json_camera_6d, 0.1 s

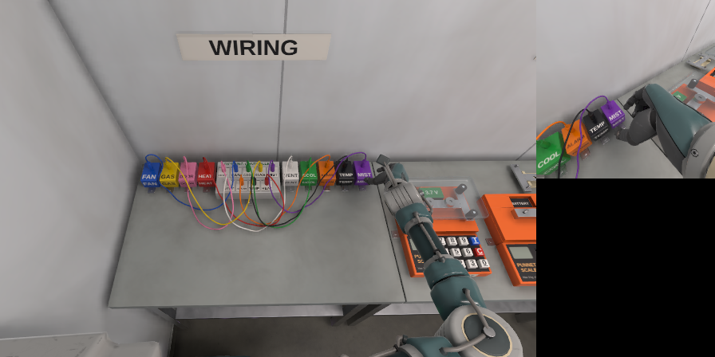R 320 -11 934, -36 2 93, 80 -51 32, 25, tips 15 19 124, 15 75 125, 6 43 74, -10 40 66, -21 39 59. Base. Camera 910, 1 -54 -84
{"arm": {"position": [0.320, -0.011, 0.934], "rotation": [-0.483, -0.858, -0.174, 0.796, -0.513, 0.321], "gripper": 0.025, "thumb": [0.015, 0.019, 0.124], "index": [0.015, 0.075, 0.125], "middle": [0.006, 0.043, 0.074], "ring": [-0.010, 0.040, 0.066], "little": [-0.021, 0.039, 0.059]}, "base": [0.000, 0.000, 0.000]}

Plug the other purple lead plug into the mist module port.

{"arm": {"position": [0.312, 0.020, 0.909], "rotation": [-0.583, -0.780, -0.226, 0.679, -0.621, 0.391], "gripper": 0.025, "thumb": [0.015, 0.019, 0.124], "index": [0.015, 0.074, 0.125], "middle": [0.006, 0.044, 0.073], "ring": [-0.010, 0.040, 0.065], "little": [-0.021, 0.039, 0.059]}, "base": [0.000, 0.000, 0.000]}
